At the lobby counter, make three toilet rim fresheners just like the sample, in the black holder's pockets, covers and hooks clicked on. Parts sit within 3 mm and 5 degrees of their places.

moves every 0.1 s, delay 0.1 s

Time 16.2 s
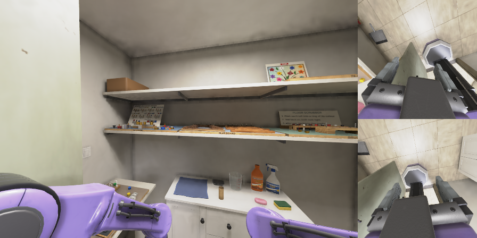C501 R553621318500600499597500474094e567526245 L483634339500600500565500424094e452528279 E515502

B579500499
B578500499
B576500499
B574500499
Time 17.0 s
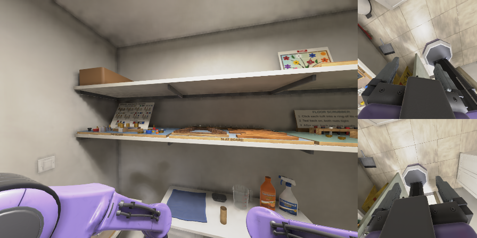C501 R553621318500600499597500474094e567526246 L483633339500600500565500424094e453528279 E515502

B561500500
B557500500
B554500499
B550500499
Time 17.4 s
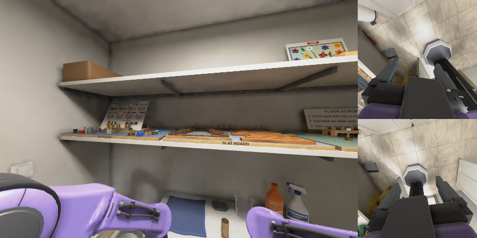C501 R553621318500600499597500474094e567526245 L483634339500600500565500424094e452528279 E515502

B546500499
B542500499
B538500500
B534500500
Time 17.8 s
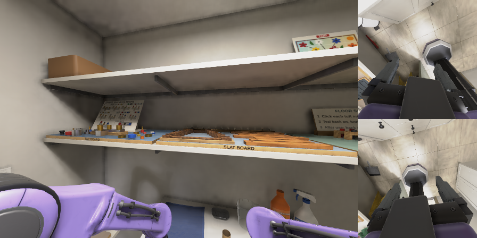C501 R553621318500600499597500474094e567526245 L483634339500600500565500424094e452528279 E515502

B529500500
B524500500
B519500500
B514500499
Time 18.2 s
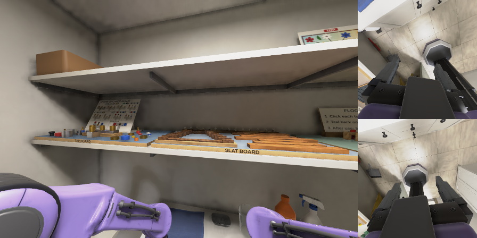C501 R553621318500600499597500474094e567526245 L483634339500600500565500424094e452528279 E515502

B509500499
B505500499
hold
hold
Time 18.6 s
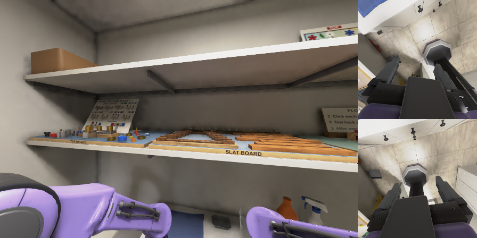C501 R553621318500600499597500474094e567526245 L483634339500600500565500424094e452528279 E515502

hold
hold
hold
L491501502
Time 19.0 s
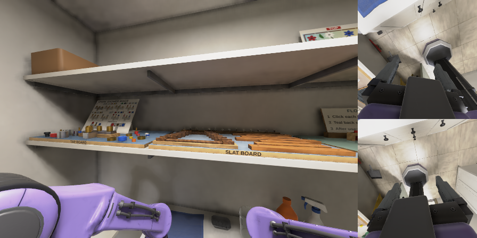C501 R553621318500600499597500474094e567527246 L483633339500600500565500424094e453528279 E515502

L481502505
L467503508
L457504511
L451504513
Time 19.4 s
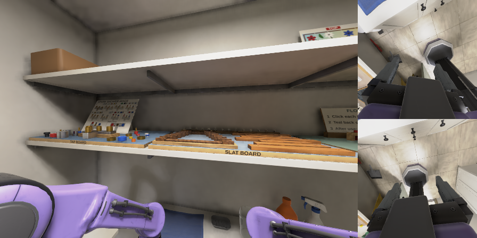C501 R553621318500600499597500474094e567527246 L476634341500600500565500424094e450528280 E515502

L451504513
L460504510
L470503508
L482502505
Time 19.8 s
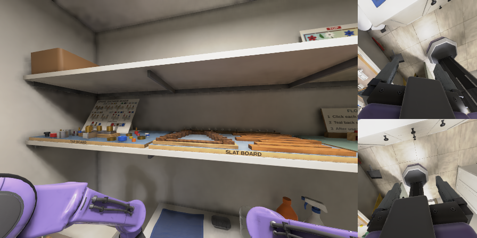C501 R553621318500600499597500474094e567526246 L462635345500600500565500424094e441528282 E515502

L489500503
hold
hold
L500500500
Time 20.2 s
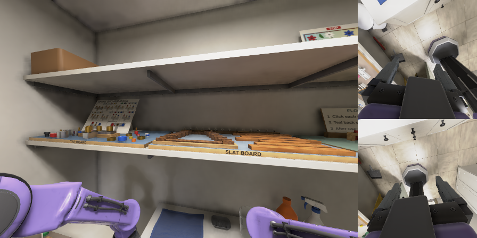C501 R553621318500600499597500474094e567526246 L457636346500600500565500424094e439529282 E515502

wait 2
R499501499 L500500500
R496504496498498501500e505502503
R491509490494495502500e514505508
R485515483490490504500e526510515
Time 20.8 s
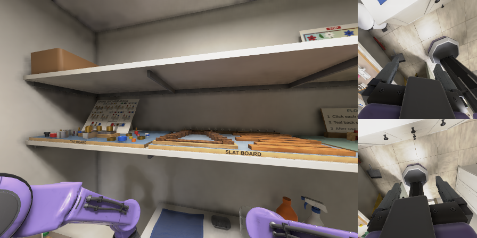C501 R552622318499600498597500475094e567527246 L457636346500600500565500424094e439529283 E515502

R481519476487486505500e537517520
R478520472486482507500e548525524
R479518471487480508500e557534525
R485514474489479509500e563544524
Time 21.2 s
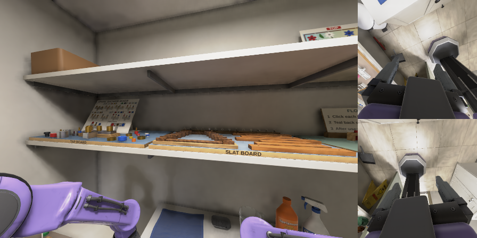C501 R545628309495598483600504492094e578531252 L457636346500600500565500424094e439529282 E515502

R494509481493481510500e567554520
R506505491498484509500e568562513
R519503501503489508500e566568503
R534504510507495505500e561570493
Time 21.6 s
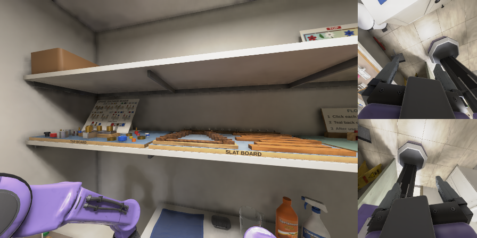C501 R543631304490596474598513512094e600548259 L457636346500600500565500424094e439529282 E515502

R548505516510501502500e555569482
R561506518512507498500e547564473
R570508516512511494500e539557467
R574509512511514492500e531547463
